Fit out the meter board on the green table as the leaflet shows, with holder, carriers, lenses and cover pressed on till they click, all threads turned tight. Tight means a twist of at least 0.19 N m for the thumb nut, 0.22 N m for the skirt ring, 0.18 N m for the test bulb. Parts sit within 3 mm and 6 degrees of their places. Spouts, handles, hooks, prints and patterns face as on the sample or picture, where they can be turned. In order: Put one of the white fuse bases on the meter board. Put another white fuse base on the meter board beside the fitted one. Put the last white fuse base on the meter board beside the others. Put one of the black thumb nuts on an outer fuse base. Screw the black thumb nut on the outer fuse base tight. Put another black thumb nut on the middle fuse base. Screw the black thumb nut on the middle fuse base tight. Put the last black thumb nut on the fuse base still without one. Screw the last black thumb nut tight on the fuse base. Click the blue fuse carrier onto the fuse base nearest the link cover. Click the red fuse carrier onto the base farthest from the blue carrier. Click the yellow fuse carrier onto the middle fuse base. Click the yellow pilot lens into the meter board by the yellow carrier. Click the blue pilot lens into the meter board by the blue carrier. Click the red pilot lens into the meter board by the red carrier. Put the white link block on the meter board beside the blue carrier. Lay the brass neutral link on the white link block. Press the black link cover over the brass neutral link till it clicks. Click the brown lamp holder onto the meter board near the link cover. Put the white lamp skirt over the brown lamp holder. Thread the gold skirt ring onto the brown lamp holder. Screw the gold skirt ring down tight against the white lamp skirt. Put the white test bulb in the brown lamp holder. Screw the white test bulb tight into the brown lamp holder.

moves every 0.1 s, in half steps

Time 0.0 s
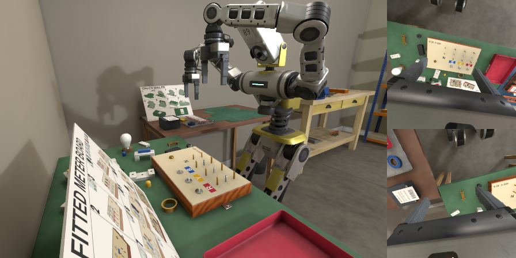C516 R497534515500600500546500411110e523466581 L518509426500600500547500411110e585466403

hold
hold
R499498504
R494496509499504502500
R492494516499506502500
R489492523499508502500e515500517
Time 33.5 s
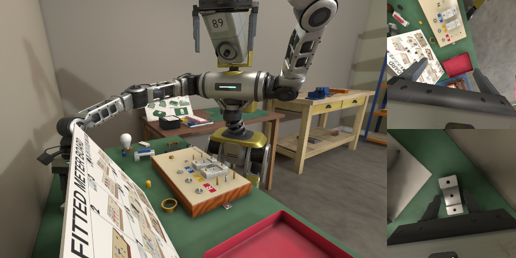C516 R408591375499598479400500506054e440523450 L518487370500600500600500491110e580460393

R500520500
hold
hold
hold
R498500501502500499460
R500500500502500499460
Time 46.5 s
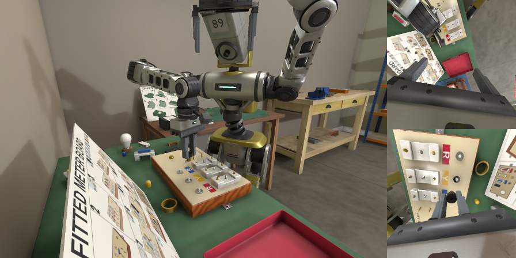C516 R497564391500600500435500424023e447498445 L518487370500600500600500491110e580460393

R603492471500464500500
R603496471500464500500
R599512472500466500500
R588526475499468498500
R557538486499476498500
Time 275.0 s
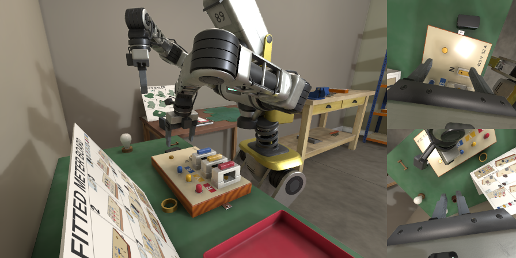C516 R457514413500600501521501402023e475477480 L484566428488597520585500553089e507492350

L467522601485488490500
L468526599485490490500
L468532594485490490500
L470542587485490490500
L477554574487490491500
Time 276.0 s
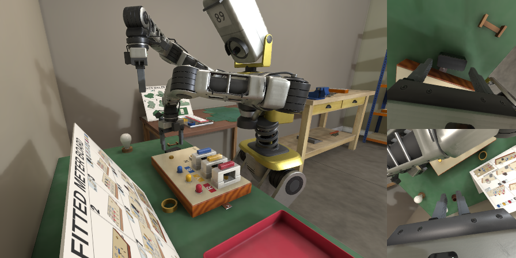C516 R457514413500600501521501402023e475477480 L474583460500600500577500564089e494506394

hold
hold
hold
L500508500
L501518503
L501526503
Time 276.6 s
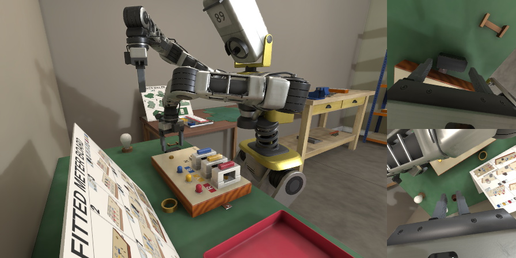C516 R457514413500600501521501402023e475477480 L474585460501600500576500564089e494507395

L500530500499498502500
L500526500
L500518500
L498510499
hold
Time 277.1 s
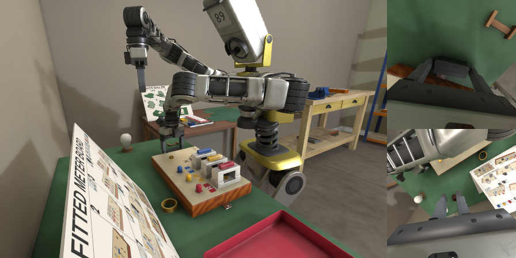C516 R457514413500600501521501402023e475477480 L474591460500600500576500565089e494510396

hold
L500500500500502500460
L500500500500502500460
L500500500500500500460
L500500500500498500490
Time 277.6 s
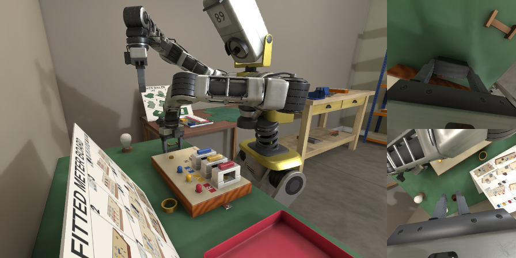C516 R457514413500600501521501402023e475477480 L474591460500600500576500565074e494510396

L500500500500500500490
L500500500500500500490
hold
hold
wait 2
L502482501
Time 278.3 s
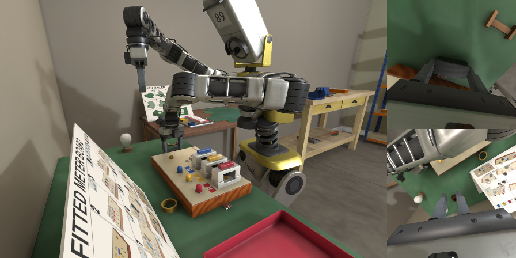C516 R457514413500600501521501402023e475477480 L474591460500600500576500565074e494510396

L504462497500502500500
L513440484500506500500
L527426467501508498500
L543428451500510500500
L553440440500510500500e514442433
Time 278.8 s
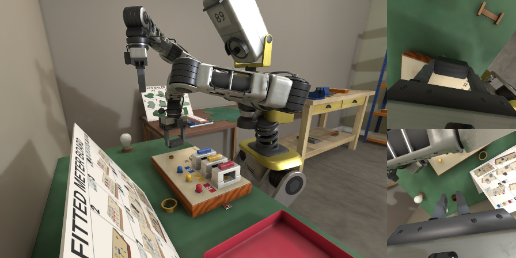C516 R457514413500600500521501402023e475477480 L479576454499600500579500561074e495499387

L559452434498510499500
L563458432499510497500
L565466428499510497500
L566476427498508499500
L560498433500508500500
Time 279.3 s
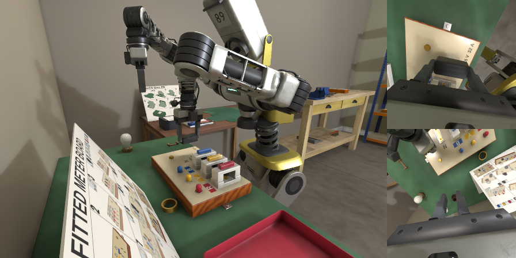C516 R457514413500600500521500402023e475477480 L496566436499600500585501553074e501488367

L553522442501508498500
L531538465499506497500
L512540486498504499500
L503528499
L500514500
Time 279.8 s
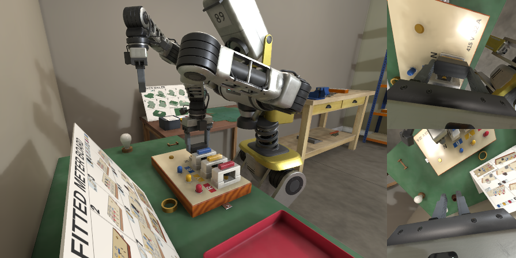C516 R456514413500600500521501402023e475477480 L503573428500600500587500549074e503491361

hold
hold
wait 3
L501504503
L500510504
L498512504
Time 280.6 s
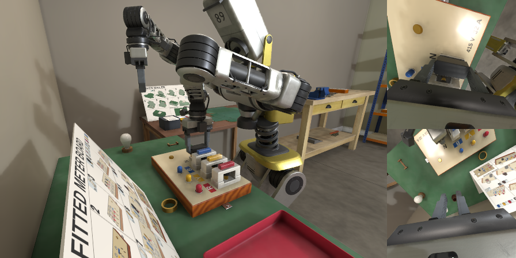C516 R457514413500600501521501402023e475477480 L503575428500600500587500549074e502492362

L499512502
L500514500
L500518500
L500520500
L500520500
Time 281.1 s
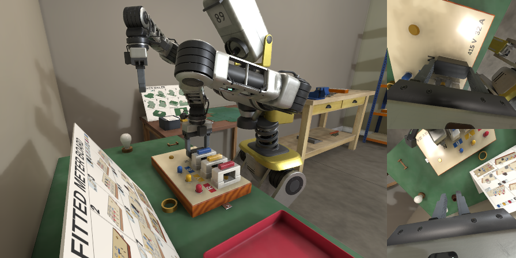C516 R457514413500600501521501402023e475477480 L503579428500600500587500549074e501495363

L500514500e497502505
L500510500e498498504
hold
hold
hold
L500510500
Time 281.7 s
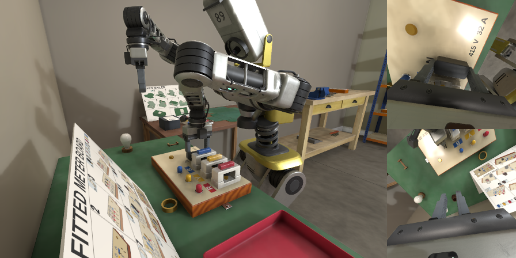C516 R457514413500600501521501402023e475477480 L503581428500600500587501549074e500495363

L500518500
L500524500
L499528502
L499530502
hold
L499524502
L499518502
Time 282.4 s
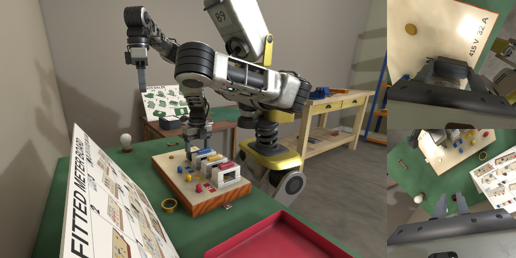C516 R457514413500600501521501402023e475477480 L503581428499600500587501549074e500495363

L499512502
L499508502
hold
hold
L499502502
L499498502
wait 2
L499498502500500500510
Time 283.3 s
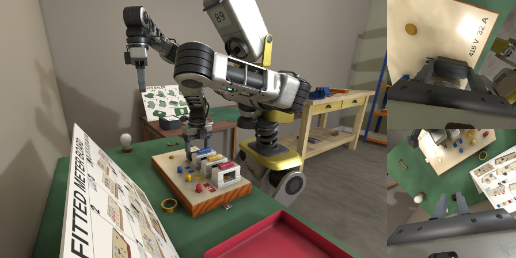C516 R457514413500600501521501402023e475477480 L503581428500600500587501549074e500495363

hold
hold
hold
hold
hold
R489490499499500502527 L500482500
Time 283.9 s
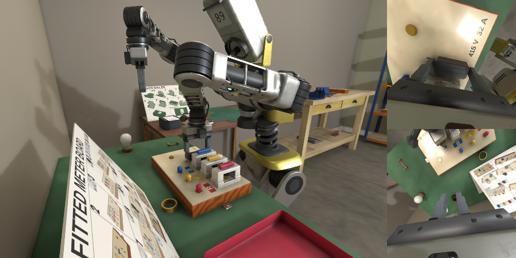C516 R456513413500600500521501402023e475477480 L503581428500600500587501549084e500495363

R476486498497500505500 L501458498
R453512494497500510500 L498432487500494500500
R433552493498498512500 L494420474500488500500
R425576491497498514500 L486428447500484500500
R430582491496498516500 L480444420501484498500
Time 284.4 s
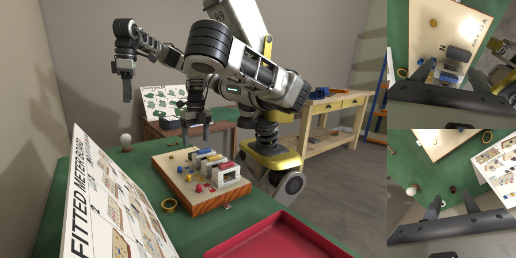C516 R441523412490599498522500402050e473482479 L501563420499600500582501557084e507487354

R433582493498498517500 L478464403501482498500e566492409
R435584494497498514500 L476480398500482500500e570500415
R435584494497500514500 L476490395500482500500
R435586494496500516500 L472494393498482499500
R439586491496498516500 L472496393498482499500
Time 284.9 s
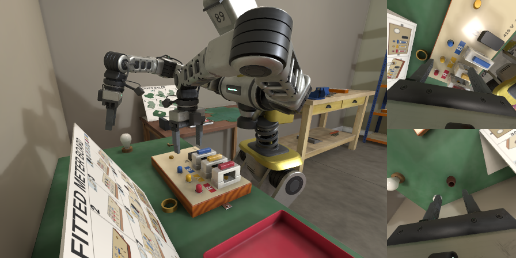C516 R424546410476597495523500403050e468493478 L494558393500600500572500570084e526488332

R440586492496498516500 L474498394500482500500
R442588493496498516500 L475500397500484500500
R446590495496500516500 L478502403498484499500e552516467
R453592494497500514500 L482502429498488499500
R464588494495498513500 L488500455497492501500
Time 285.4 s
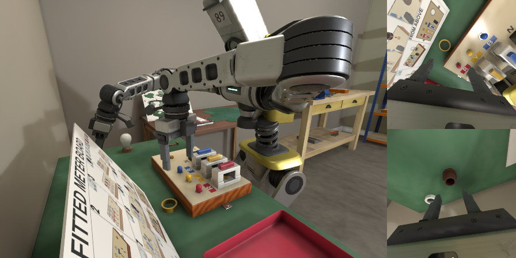C516 R410570408464593492524501403050e466506475 L488558369500600501562499579084e541494321

R480572496497498510500 L494500478
R491548500
R498524499499500502500 L500500500500500500500
R500510500
hold
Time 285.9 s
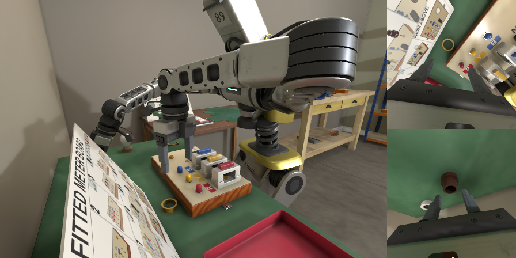C516 R408579408461591490525500403050e466513474 L488558367500600500561500579084e542494320

hold
hold
R502510501
R502522501
R502536501
R500540500
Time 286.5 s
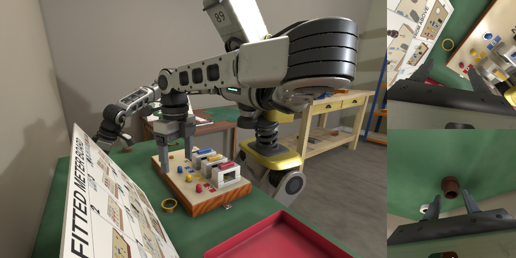C516 R409584408461591490525500403050e466515474 L488558367500600500561500579084e542494320

R500534500
R500524500
hold
hold
hold
R500500500500500500460
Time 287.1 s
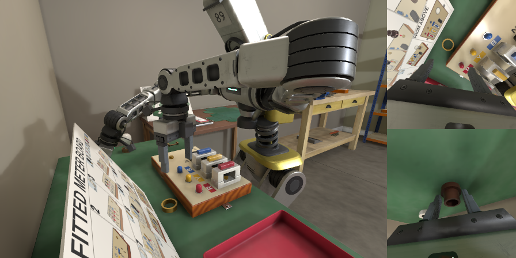C516 R409588408461591490525500403050e466518473 L488558367500600500561500579084e542494320

R500500500500500500460
R500500500500500500460
R500500500500500500490
R500500500500500500490
R500500500500500500490
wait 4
R500482500
R505462503
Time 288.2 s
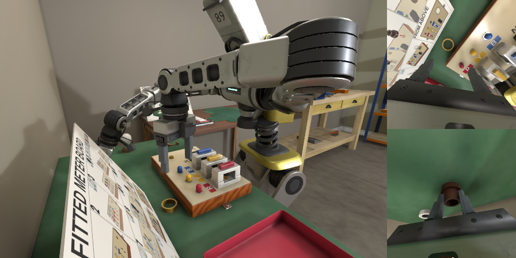C516 R409588408461591490525500403034e466518473 L488558367500600500561500579084e542494320

R526442510500502500500e494446531
R554436518500504500500 L500500500
R575442525500504500500
R587456529
R593466531501504498500
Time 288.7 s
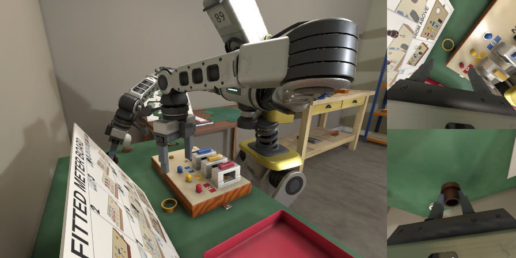C516 R423573413460591491523500403034e465503484 L488558367500600500561500579084e542495320

R595472530
R597476531500504500500
R598480534500504500500
R599482532501504498500
R597484531501504498500
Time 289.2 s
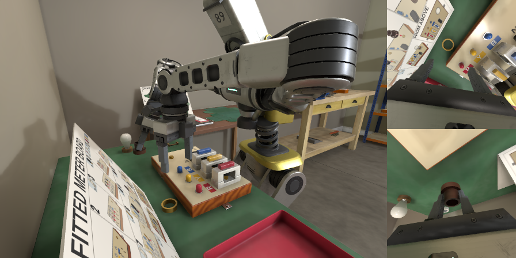C516 R449567421460591492519500402034e466494494 L488558367500600500561500579084e542495320

R599490532
R599498532500504500500e507478499
R591514530e504488489
R580532526501504498500e500500479
R549542515e495518477
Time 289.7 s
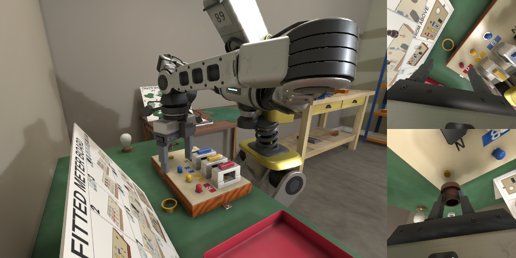C516 R473568429460591493516500401034e467490493 L488559367500600500561500579084e542495320

R519542506
R504528502
R500512500
R501502498
hold
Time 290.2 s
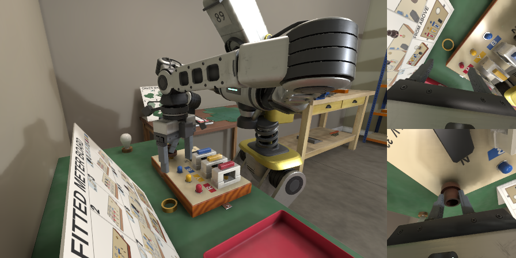C516 R475575430460591494516500401034e466494490 L488558367500600500561500579084e542494320

R500500500
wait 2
R500506500
R501510498
R501512498
R500512500
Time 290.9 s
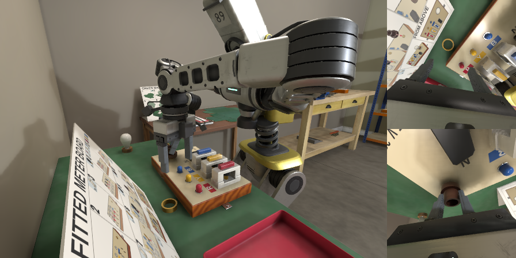C516 R475576429460591494516500401034e466495490 L488559367500600500561500579084e542494320

R500514500
R500518500
R500526500
R500532500501500498500
R500536500
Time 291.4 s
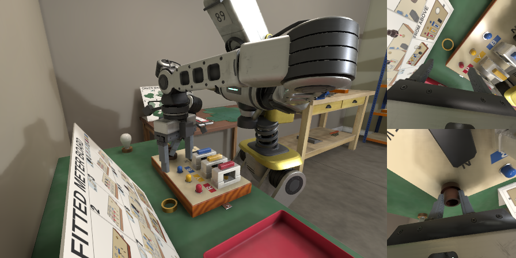C516 R475578429458590494516500401034e466496488 L488558368500600500561500579084e542494320

R500540500
R500536500
R500536500500500496510
R500536500500500496505
hold
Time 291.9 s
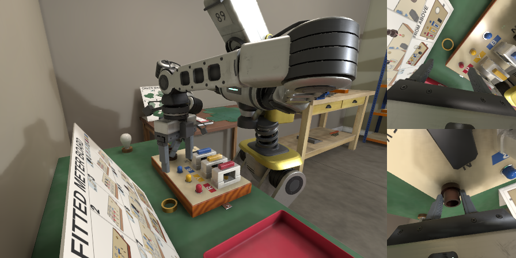C516 R475579429458590493515500401041e465497488 L488558368500600500561500579084e542495320

hold
hold
R498526499
R498520499
R498512499
R498506499
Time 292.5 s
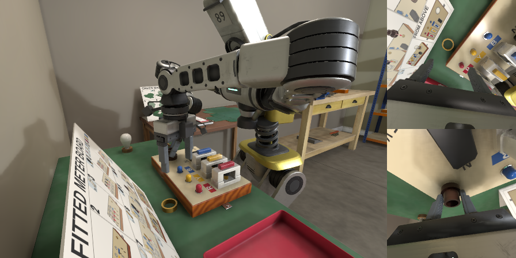C516 R475579429459591494516500401040e465497488 L488559367500600500561500579084e542495320

hold
hold
R500504500500500500504
R500502500
hold
hold
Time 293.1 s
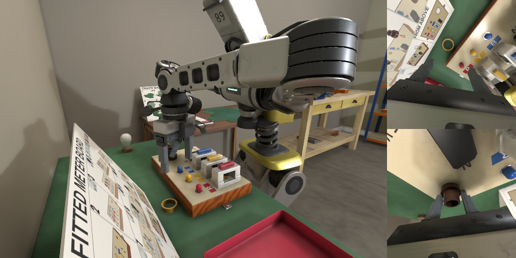C516 R475579429459591494516500401044e465496488 L488558367500600500561500579084e542494320

hold
hold
R500482500
R499462502501500498500
R497448501500508496500
R495446502500518491528
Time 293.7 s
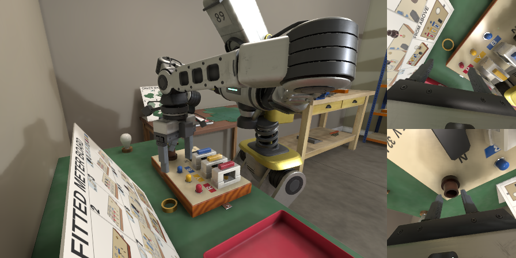C516 R475571430461592495512500401044e466493491 L488558367500600500561500579084e542494320

R487450502501526487500
R477456504500532484500
R466466504500534484500
R459476505500534484500
R454484504498534483500e501502514
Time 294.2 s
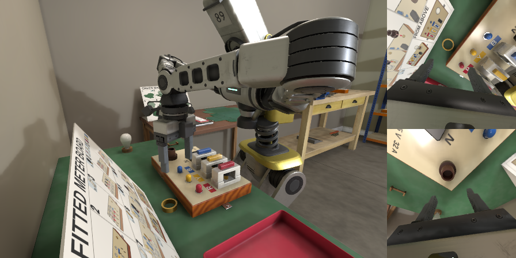C516 R467561431475597505482500402072e467490496 L488558367500600500561500579084e542494320

R452490503495536484500
R451492502494536485500
R452496501494534485500
R452498501494534485500
R452500501493534484500
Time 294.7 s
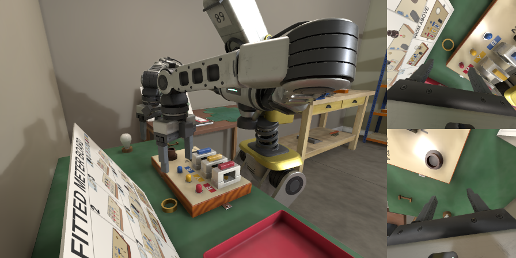C516 R454560431491599505452500412072e467493499 L488558367500600500561500579084e542495320

R450500500492534486500
R450500500491534488500
R450502500489534487500
R448504499489534487500
R448504499488534489500
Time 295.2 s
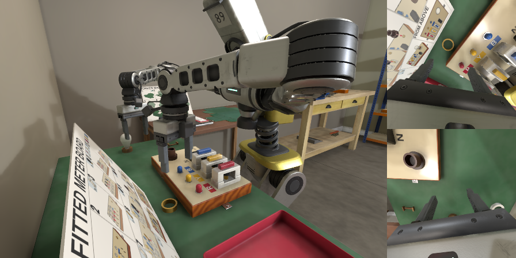C516 R441560431504600496427501432072e465498500 L488558367500600500561500579084e542495320

R449504497487534491500
R449504497486534492500
R449504497486534492500
R447506496486534492500
R446506498485534494500
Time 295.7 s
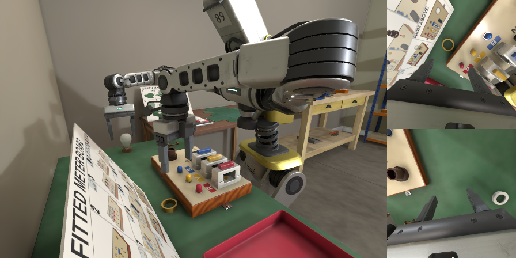C516 R427561430509598482409500458072e464503499 L488558367500600500561500579084e542495320

R446506498485534494500
R445506497484534496500
R446508495484536496500
R446508495483536498500
R446508498483534498500
